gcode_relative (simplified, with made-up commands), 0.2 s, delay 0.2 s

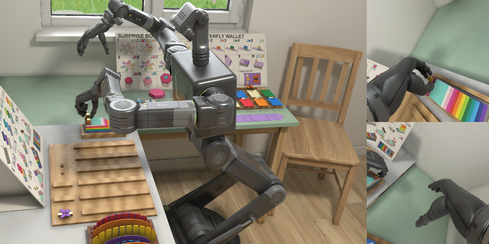R 368 -429 255, 0 0 -100, 100 0 0, 96, tips 15 -12 123, 21 106 124, 4 106 125, -13 107 122, -28 104 102. L 432 -210 73, -1 0 -100, -75 66 0, 20, tips 15 -30 124, 24 -65 125, 6 -64 125, -10 -39 63, -22 -40 56. Base. Camera 711 1493 1060, -33 -80 -50, -94 33 10

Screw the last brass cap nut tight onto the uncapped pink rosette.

T1 G91 G1 X-0.2 Y-0.5 Z-0.1
T2 G91 G1 X-1.0 Y-1.3 Z0.5 A0.0 B-0.3 C14.3 S7.9
T2 M100 (thumb) 0.1 -1.9 0.1
T2 M100 (index) 0.6 2.2 0.1
T2 M100 (middle) 0.0 2.3 0.1
